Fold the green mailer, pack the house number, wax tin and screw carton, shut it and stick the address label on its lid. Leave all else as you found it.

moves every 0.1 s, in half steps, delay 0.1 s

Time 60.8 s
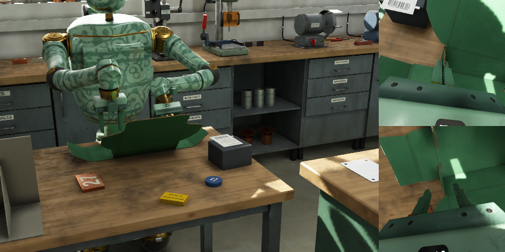C519 R431633632496599510593501536054e377593671 L485646655526570433407500464002e524607741

hold
R501498502
R500498504
R499498503
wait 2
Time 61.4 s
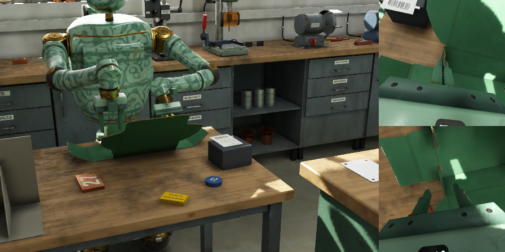C519 R430633632495599510593501536054e377593671 L485646655526570433407500464002e524607741

hold
R500526504
R497554508502502499496
R498568510
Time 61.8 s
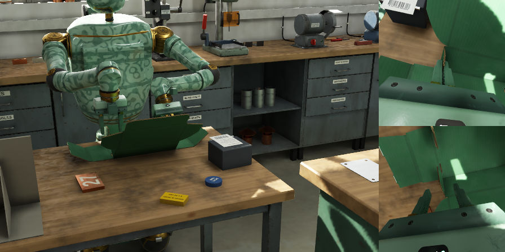C519 R430637633495599510593501536051e377594671 L485646655526570433407500464002e524606741

R497560508499502498460
R498536505499500498460
R498510501500500500479
R501500502500500500500
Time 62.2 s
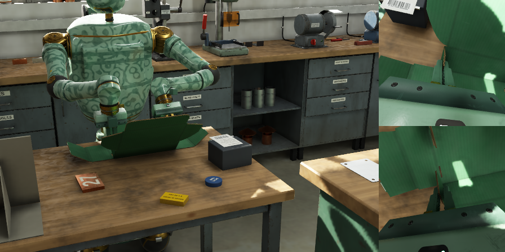C519 R430647634496599511594500535002e376601673 L485646655526570434407500464002e524607741

hold
hold
L500498500497500499538
hold
hold
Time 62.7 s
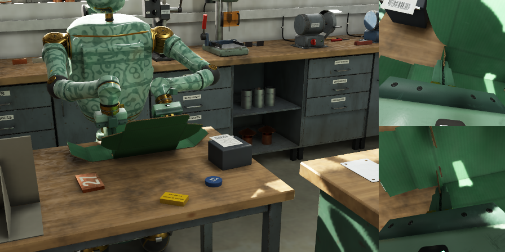C519 R430647634496599510594500535002e376601673 L485646655526570433407500464002e524607741

hold
L497494508500498500505
L486464537502490505500
L474436564503478512503
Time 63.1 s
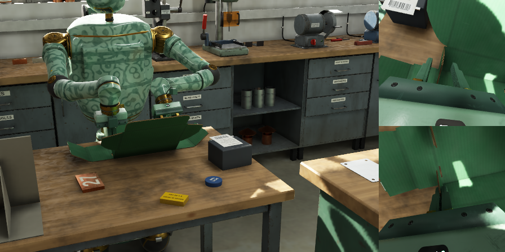C519 R430647634496599511594500535002e376601673 L485645655526570433407500464045e524607742

L478444558506466519500
R500500500495500498500 L488468536511458524503
R497502503483500492500 L492480526513452525500e478488466
R494500511468502488500 L491482524512450526500
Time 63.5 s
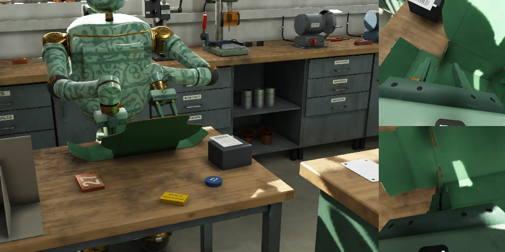C519 R430647634496599510594500535002e376601673 L481635666530577443418490444051e523607740

R490502518463502486500 L492484521512452526500
R491504519463500486500 L493488519512452526505
R493506519460500485500 L497490517512450527500
R494506516462500484500 L495490518512452527500
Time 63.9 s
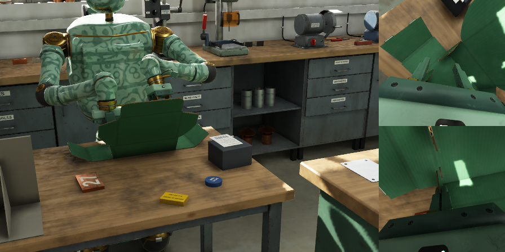C519 R429648637505599485594500535002e362611675 L480632671532587462447483417056e520601733

R494508516463500486500 L495490518512454526500
R494510516461500487500 L495492518512452526505
R496510515460500485500 L495494518512452527500
R495510513463500486500 L493496519512452527505
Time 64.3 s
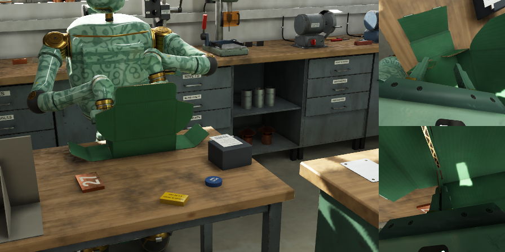C519 R427650641515590459594500535002e351619681 L479630674524595481483485403061e521592730

R498508510478500490500 L484504527513440534500e513492509
R499504503 L477512532515434537500e515504518
R501502502497500499500 L484510523512456526500
hold
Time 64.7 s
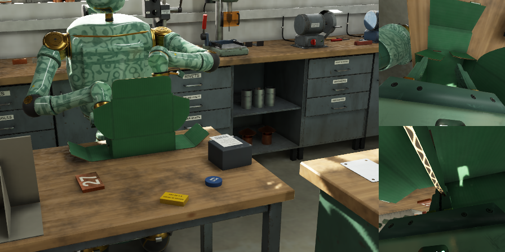C519 R427651642521581444594500535002e346623684 L475631680504600498528496404066e524590732

hold
R500500500
L502504499
L504526494500504500500
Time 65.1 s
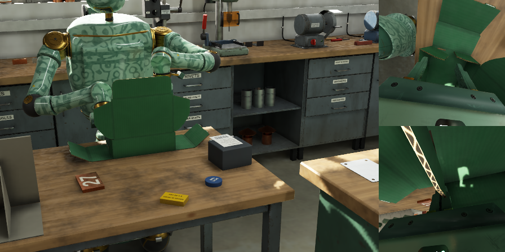C519 R427651642521580444594500535002e346623685 L475632681500600500535500406066e524590733

L506548489500508500500
L505544491
L502530495
L503514492
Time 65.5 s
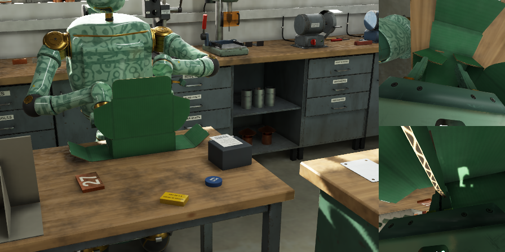C519 R427651642521580444594500535002e346623685 L476640679500600500532500405066e523596734

L505512487
L506514484
L506514484
L507514486
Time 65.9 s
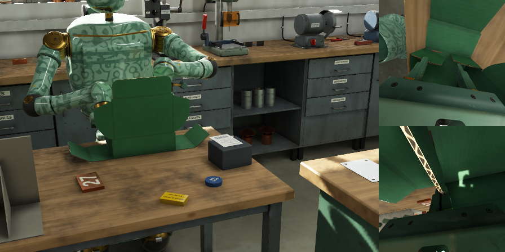C519 R427651642521580444594500535002e346623685 L477641676500600500532500405066e521597733

L505516487
L505516487
R500500500500500500533 L506518489
L504516494
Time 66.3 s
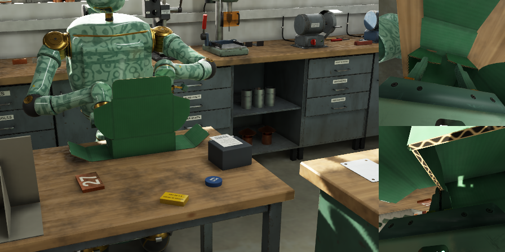C519 R427651642521580444594500535002e346623685 L478643672500600500532500405065e519598731

R499494503499500498519 L504518498500500500500
R488462523502500499500e494504501 L502518499
R474430540506500499493
R447430524519498498500
